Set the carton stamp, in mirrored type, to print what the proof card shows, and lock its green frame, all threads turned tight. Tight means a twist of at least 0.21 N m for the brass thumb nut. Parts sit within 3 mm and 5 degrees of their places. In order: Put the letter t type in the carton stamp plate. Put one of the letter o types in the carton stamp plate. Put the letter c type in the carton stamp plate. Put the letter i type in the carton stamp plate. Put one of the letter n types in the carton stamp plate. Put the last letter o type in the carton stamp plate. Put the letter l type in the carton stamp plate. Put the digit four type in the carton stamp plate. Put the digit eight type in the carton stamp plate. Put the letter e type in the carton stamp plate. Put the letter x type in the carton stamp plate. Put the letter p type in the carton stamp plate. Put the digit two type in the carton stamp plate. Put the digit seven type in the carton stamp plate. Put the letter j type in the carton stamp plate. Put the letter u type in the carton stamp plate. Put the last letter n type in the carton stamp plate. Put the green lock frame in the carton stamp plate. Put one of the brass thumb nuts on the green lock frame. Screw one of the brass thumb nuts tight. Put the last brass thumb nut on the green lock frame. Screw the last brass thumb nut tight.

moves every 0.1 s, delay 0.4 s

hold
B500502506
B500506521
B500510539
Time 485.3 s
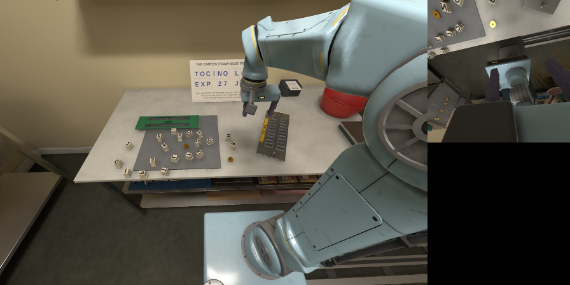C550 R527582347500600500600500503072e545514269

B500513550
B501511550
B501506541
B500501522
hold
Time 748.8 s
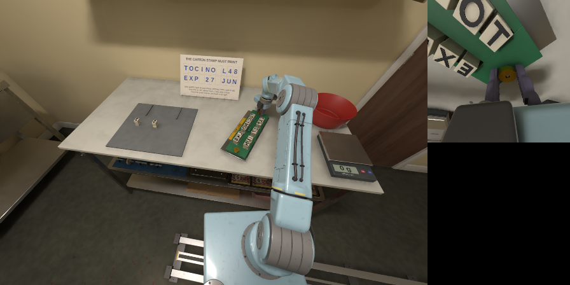C550 R572653430500600500469500595027e564573354

R496500502499555500500
R497500503499556500500
R498500503499556500500
R499500503499555500500
R500501504499555500500
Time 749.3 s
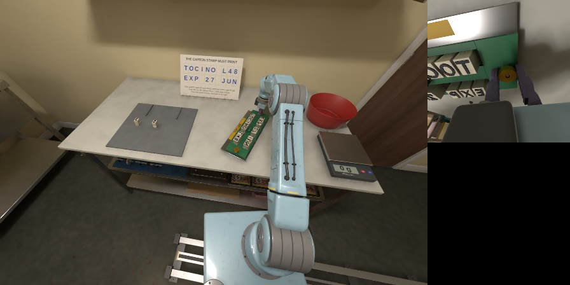C550 R569653431500600500571500570027e556573355

R501501504499556501500
R502501504499556501505
R503501504499556500500
R504501503499556500500
R505501502499556500500
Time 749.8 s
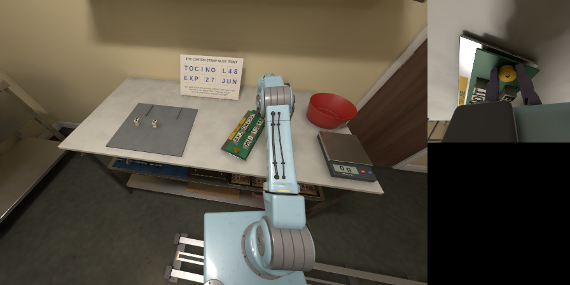C550 R568653434500600500599500484027e550578358

R506501501500555501500
R506501500500556501500
R506501499499555500500e493509502
R506501497499555500500e491508503
R506501496499556500500e491507502
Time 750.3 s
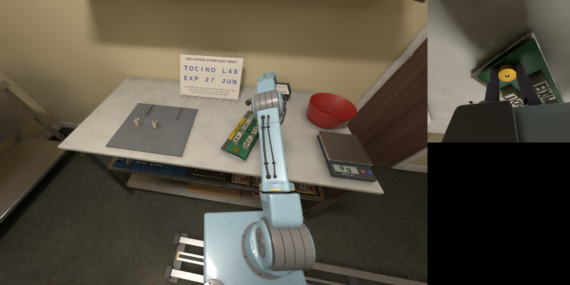C550 R571653436500600500525500403027e547584360

R504500496500541500500
R501500498500518500500
hold
hold
R501500502500500500513
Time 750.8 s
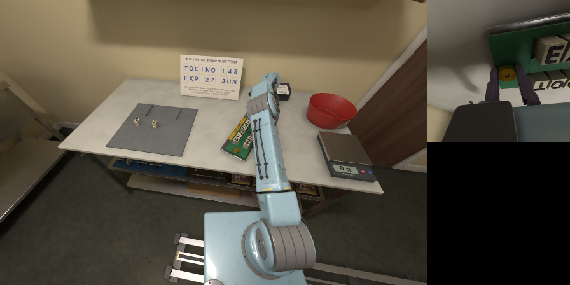C550 R573653436500600500438500421026e543588361

R502499504500496500500
R500499505500477500500
R496499504500456500500
R493499503500447500500
R491500501500446500500
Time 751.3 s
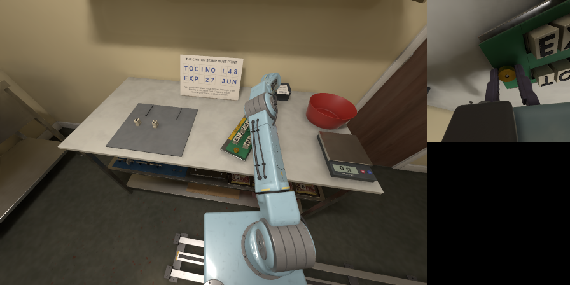C550 R574653436500600500432500426031e544589362

R492500499500445500500
R492500498500445500500
R493500497500446500500
R493500494500445500500
R494500493500446500500
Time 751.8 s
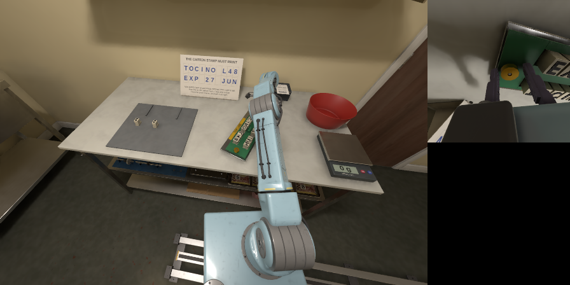C550 R571653437500600500512500401039e547586361

R496499492500445500500
R498500492501446500500
R499500492501446500500
R501499492500445499500
R503500492500445499500
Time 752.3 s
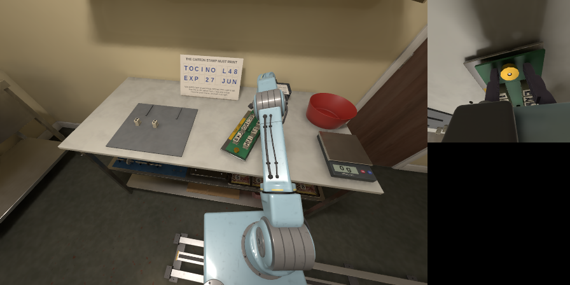C550 R567653435500600500592500461039e549579358

R504500492500445500500
R506500494500446500500e513493495
R507499496501446500500e514495496
R507500497500447500500
R508500498500448500500
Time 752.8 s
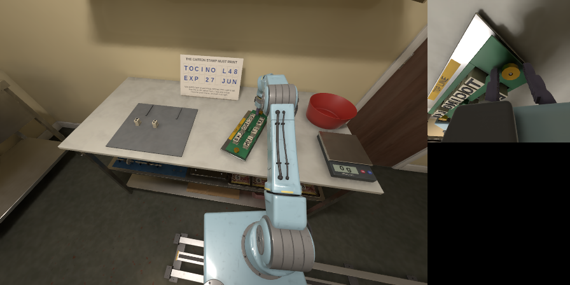C550 R568653430500600500580500560039e556572355

R508500500500448500500
R508500502500449500500
R504501504500466501500
R500502504500486501486
R498501503
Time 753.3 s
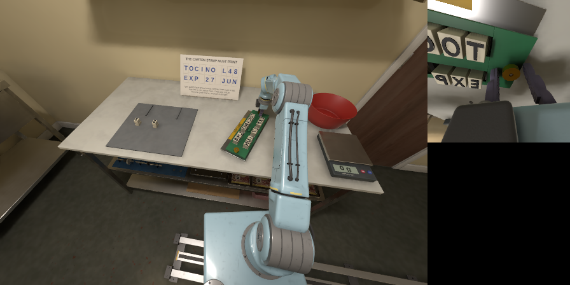C550 R572653428500600500490500600039e564571353

hold
R500500500500501500493
hold
hold
R500500500500501500500
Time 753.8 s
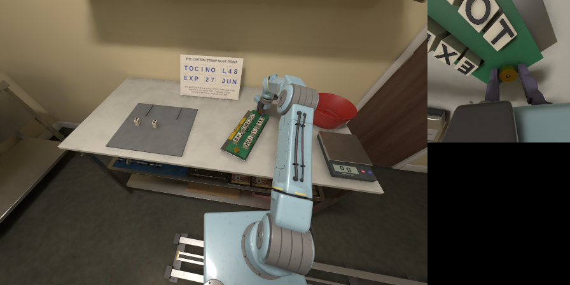C550 R573653430500600500451500587028e567574354

R499500499500518500500
R496501499500539500500
R495501499500550500500
R495501500500552500500
R495501501499553500500
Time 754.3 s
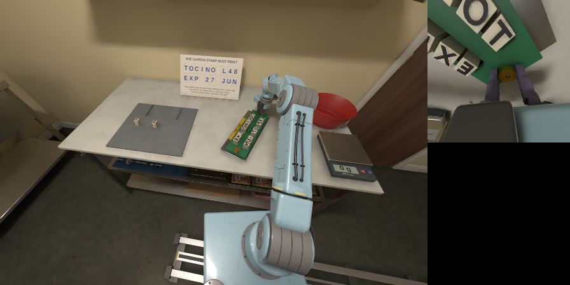C550 R572653430500600500462500592027e566574354

R496501501499553500500
R496501502499554500500
R497501503499555500500
R498501503499555500500
R499501503498556500500
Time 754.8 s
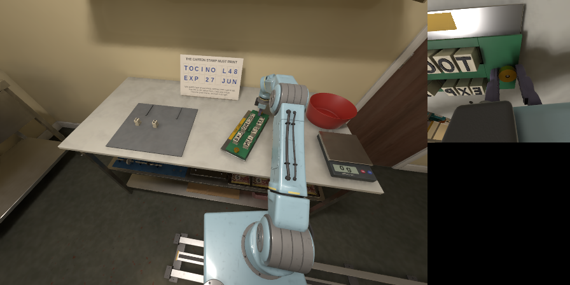C550 R569653431500600501556500583027e558573355

R500501503498556501500
R501501504499555501500
R502501504499555500500
R503501503499555500505
R504501503499555501500e491513505
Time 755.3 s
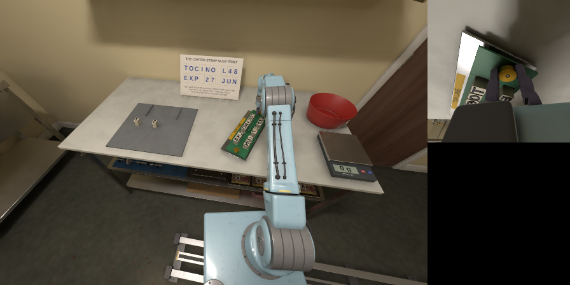C550 R568653434500600500599500483027e551577357

R505501502499556501500
R506501501499555500500
R506501500499555500500
R506501499499555500500
R506501498500555500500
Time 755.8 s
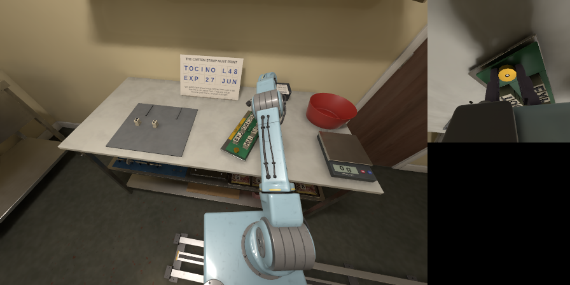C550 R570653436500600500544500410027e546584360

R505501497500555500500
R503501497500540500500
R501501498500518500500
hold
hold
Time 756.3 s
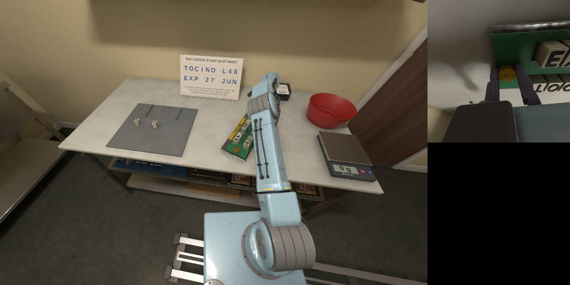C550 R573653436500600500444500417027e544587361

R501500501500500501512
R502500503500496500500
R500499505500476500500
R495499505500455500500
R493499503500446500500
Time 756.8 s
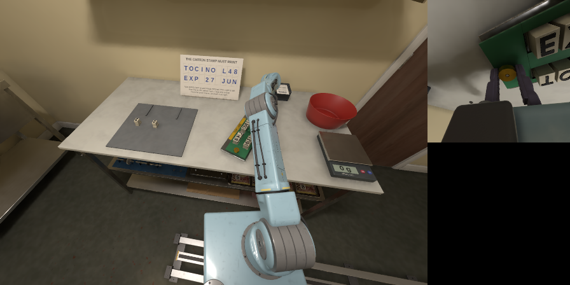C550 R574653436500600500431500427027e543588362

R491499502500445500500
R492500500500446500500
R492500497500445500500
R492500496500445500500
R493499495501445500500
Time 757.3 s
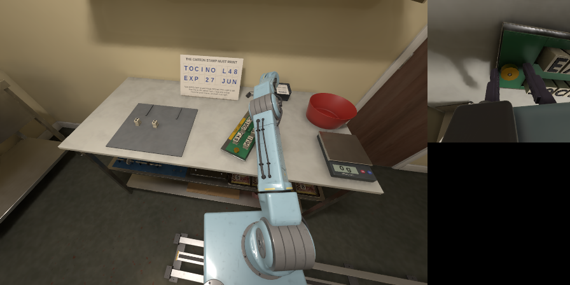C550 R571653438500600500512500401039e547587361

R494500493501445500500e500485495
R496500492500446499500
R497500492500446499500
R500500492500446500500
R501499491500445500500
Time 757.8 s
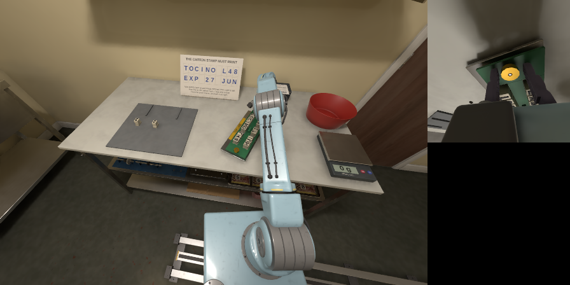C550 R568653435500600500588500452039e548580359

R503500492500445500500
R504499493501446500500
R506500494501446500500
R507500495500446500500
R508500497500447500500
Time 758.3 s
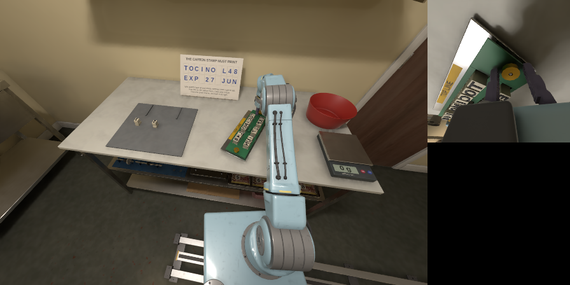C550 R568653430500600500580500560039e553573356

R508500499500448500500
R508500500500449500500
R507500501500450500500
R504501503501466500500
R500502504501487500486
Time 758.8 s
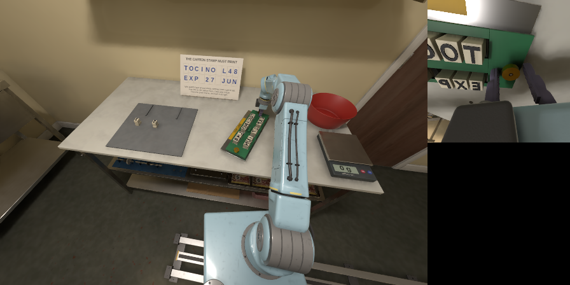C550 R571653429500600500500500600039e563571354

R498502504500498500500
hold
R500500500500500500493
hold
hold
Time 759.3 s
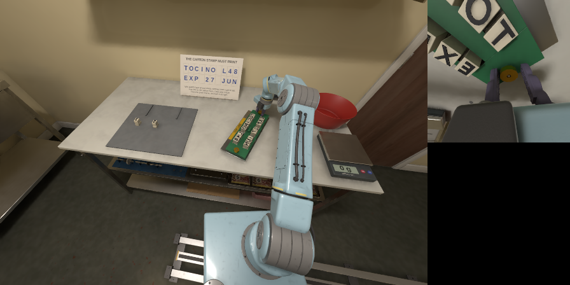C550 R573654430500600500451500587028e567574354

R500500500500502500500
R499500499500518500500
R496500499500539500500
R495500499500550500500
R495500500500552500500
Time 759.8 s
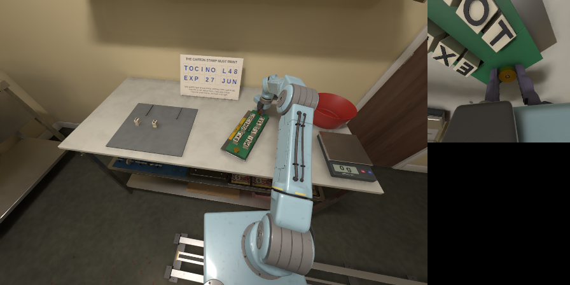C550 R573654430500600500452500588027e566574354

R495500501499552500500
R496500502499553500500e482503504
R496500502500555500500e482502504
R497500503500556500500e484505505
R498500504499555500500
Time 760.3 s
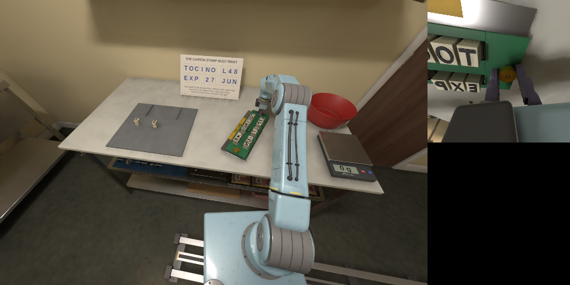C550 R570654430500600500537500593027e560573355

R497500505499554500500
R499501506500554500500
R500501506500555500500
R502500506499555501507
R503500506499555501500
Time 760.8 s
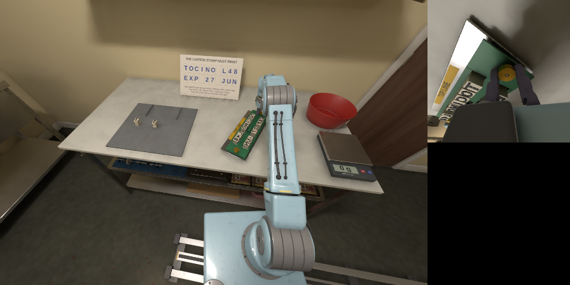C550 R568653432500600500599500514025e551576357

R504500505500555500500
R505500504500555500500
R506500503500554500500
R506500501500554500500
R507500500500555500500
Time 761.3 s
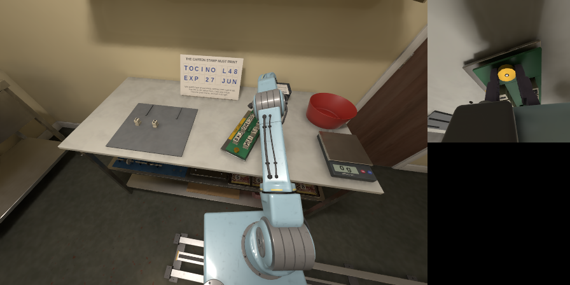C550 R569653436500600500561500421026e547583360

R507500499499555500500
R506500498499555500500
R504500497500540500500
R502500498500518500500e494503501
hold
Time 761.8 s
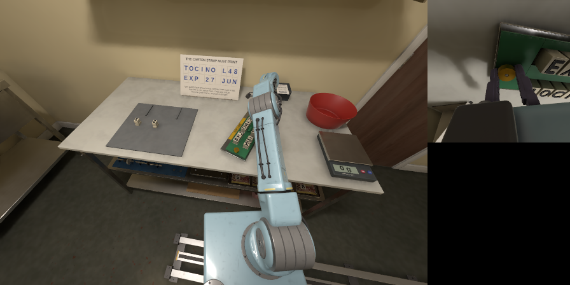C550 R573653436500600500462500407026e545587361

hold
R501500500500499500513
R502500502
R502499503500496500500
R498499504500477500500
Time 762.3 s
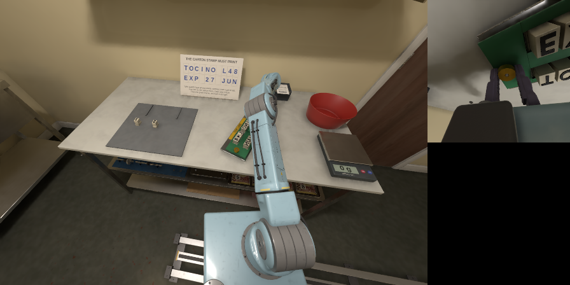C550 R573653436500600500431500427026e543588362

R495499504500456500500
R493500503500447500500
R492500501501445500500
R492499499501446500500
R492500498500445499500
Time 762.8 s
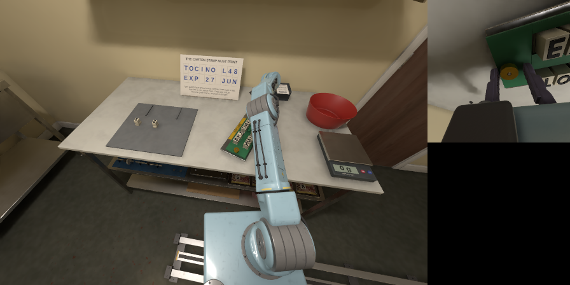C550 R573653437500600500460500408039e546589362

R492500497500446499500
R493500494500445500500
R495500493500445500500
R496500493500446500500
R498500492500446500500
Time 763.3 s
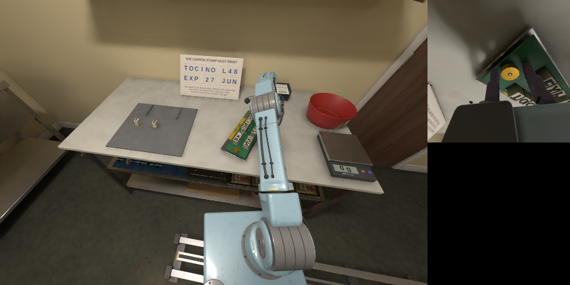C550 R569653437500600500560500420039e547584360

R500499491501446500500
R501499491501446500500
R502500492500446500500
R504500493500446499500
R506500494501445500500
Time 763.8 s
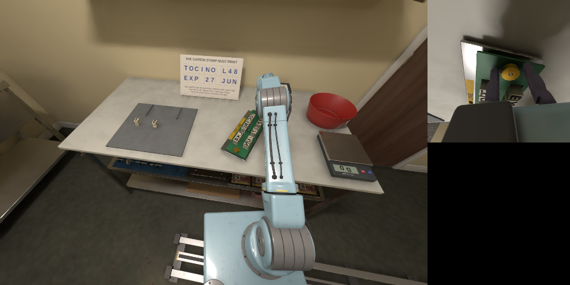C550 R567653432500600500599500513039e551576357

R507499495501445500500e514494496
R509500497500447500500
R508500499500447500500
R508500500500448500500
R507500501500450500500
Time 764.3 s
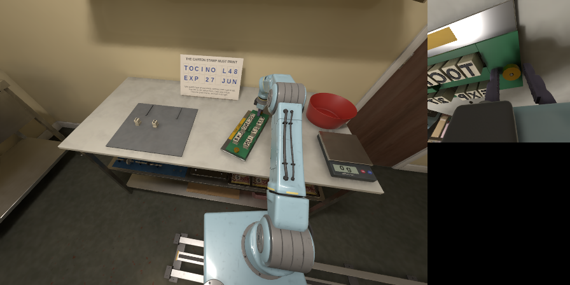C550 R569653429500600500539500592039e558571354

R504501503501467500500
R501502504501487500486
R498501504
hold
R500500500500500500493
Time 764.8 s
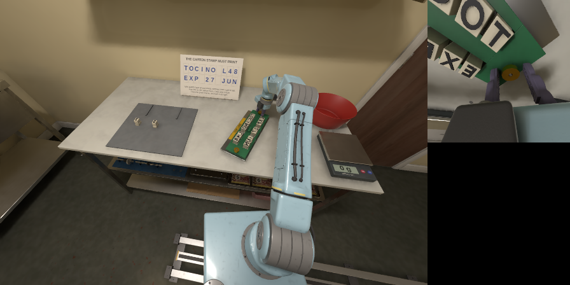C550 R573653429500600500453500588039e566573353

hold
hold
hold
hold
R498500499499522500500
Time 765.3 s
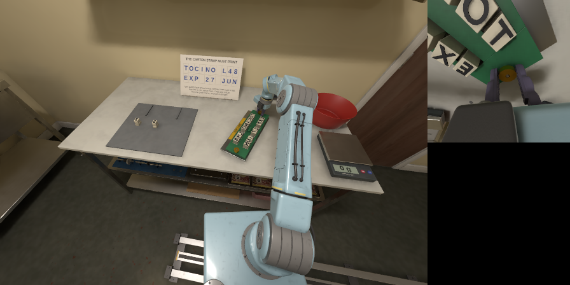C550 R573654430500600500451500587027e566574354

R495500499499544500500
R494501499500552500500
R494501500500554500500
R495501501499554500500
R495501502499554500500
R496501503499555500500
R497501504499555500500
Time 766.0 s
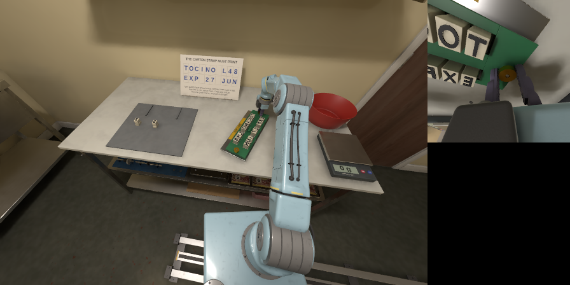C550 R571654430500600500512500599027e560573355

R498501504499554500500
R499501504499553500500
R500501504499555501500
R501501504499555501500
R502501504499554500500
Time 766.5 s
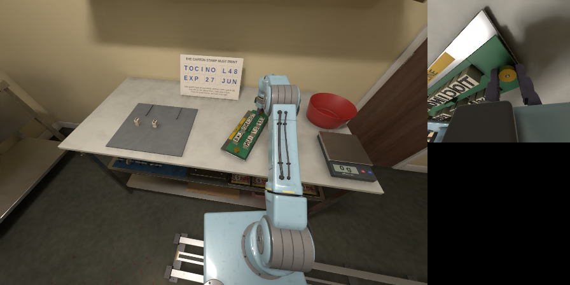C550 R568654432500600500595500531027e553576357

R503501503499554500500
R503501503499555500500e490513505
R504501502499555501500
R505501501500555501500
R506501501500553500500
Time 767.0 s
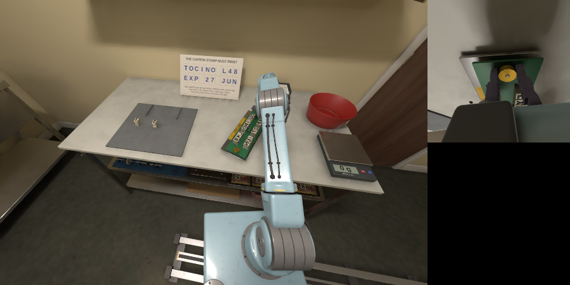C550 R569653435500600500582500443027e548581359

R505501500499546500500
R504501500500537500500
R504501499500532500500
R504501498500532500500
R504501497499532500500
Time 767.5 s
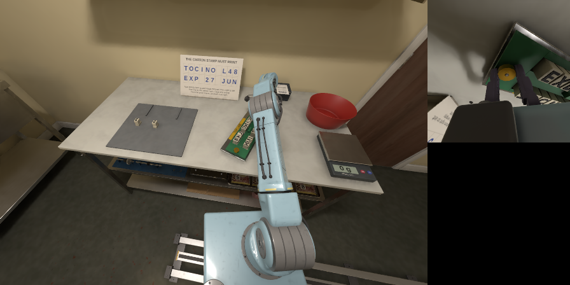C550 R571654437500600500495500400026e545587361

R502501497500532501500
R502501497500532500500
R502501497500530500506
R501501498500520500500
hold
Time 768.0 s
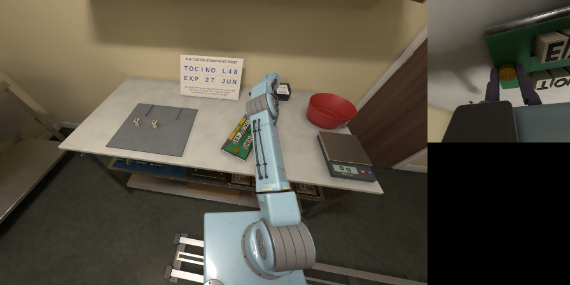C550 R573654436500600500437500422027e543588362

hold
hold
hold
hold
hold
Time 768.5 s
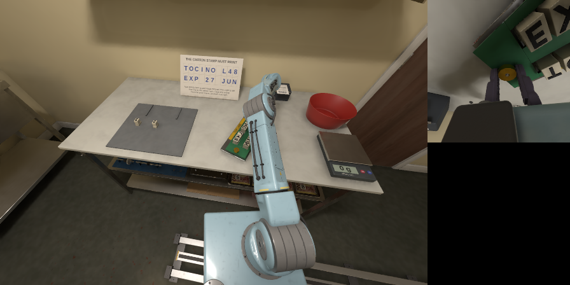C550 R574654435500600500414501448027e542589362

R500501499500510501500
R500501498500520501500
R500501497499523500500
R499501497499522500500
R499501498500514500500
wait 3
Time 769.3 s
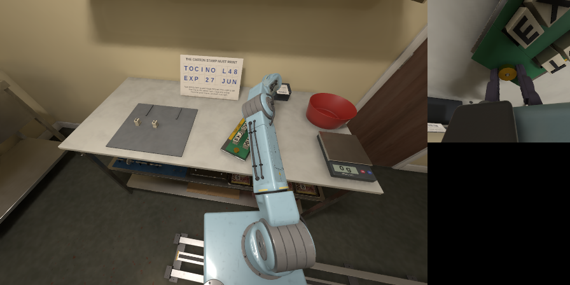C550 R575654435500600500404500473027e540589362

hold
hold
hold
R499501500500500500512
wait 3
R499500500
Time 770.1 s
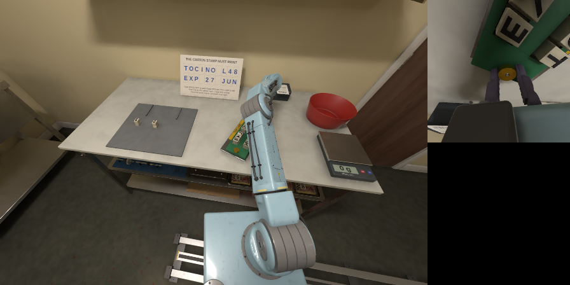C550 R575654434500600500402500482027e540589362

R502499501
R503493501
R502483500
R500473499501499501500e499488496
R500467498504499501500
R499463494509500502533
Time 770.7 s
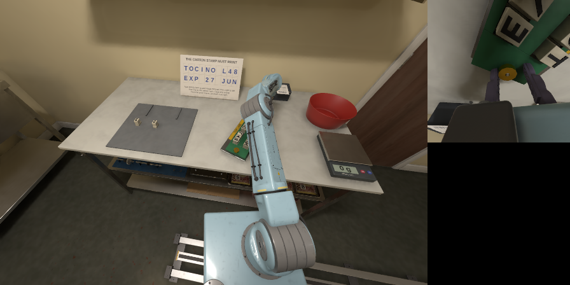C550 R575653434500600500402500482039e541589362

R497458487513500502500
R496459483515500502500
R496465484515500503500
R498473488513500503500
R499482492509500502500
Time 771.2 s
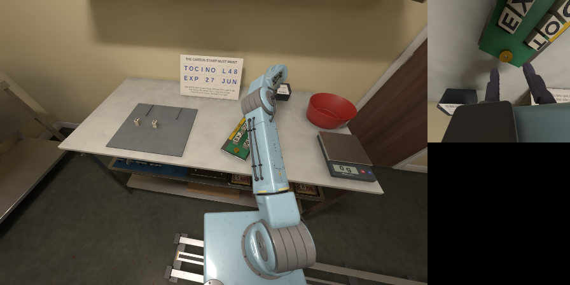C550 R575636432498599510402500481042e535573355

R498490496505500501500
R499496499
hold
hold
hold
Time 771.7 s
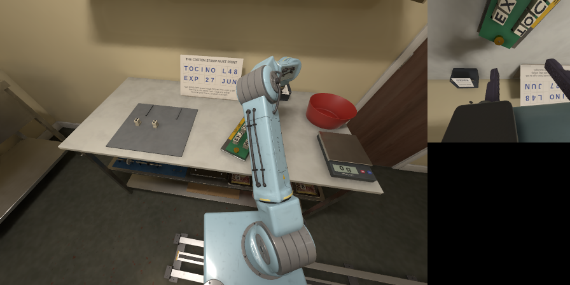C550 R574621426493594533402500481072e530556344

hold
hold
hold
hold
hold
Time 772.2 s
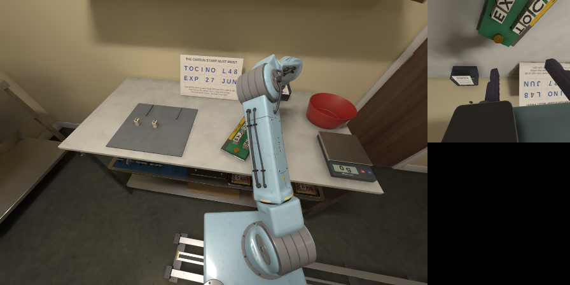C550 R573620425493594533402500481072e530555344

hold
hold
hold
hold
hold
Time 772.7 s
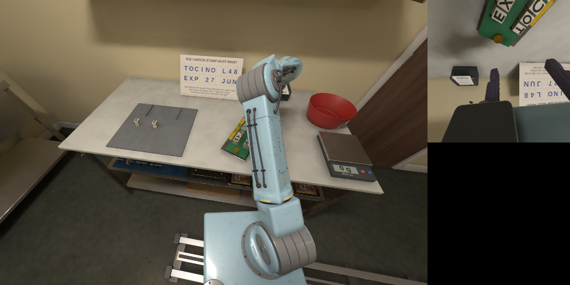C550 R573620425493594533402500481072e530555344

done
